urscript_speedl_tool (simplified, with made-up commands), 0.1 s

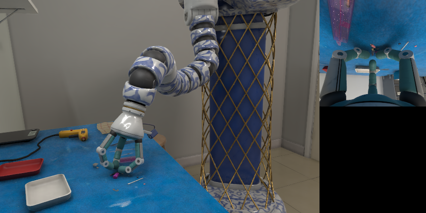R -127 278 561, -33 90 -29, 23 -22 -95, 16, tips 0 -16 133, 14 8 132, -14 8 132. Camera 290, -1 20 98, 100 4 0

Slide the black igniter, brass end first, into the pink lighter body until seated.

speedl(in_tool([0.005, -0.002, 0.011, 0.00, 0.00, 0.00]), a=5)
rq_move(226)
set_thumb([0.000, 0.000, 0.000])
set_index([0.000, 0.000, 0.000])
set_middle([0.000, 0.000, 0.000])
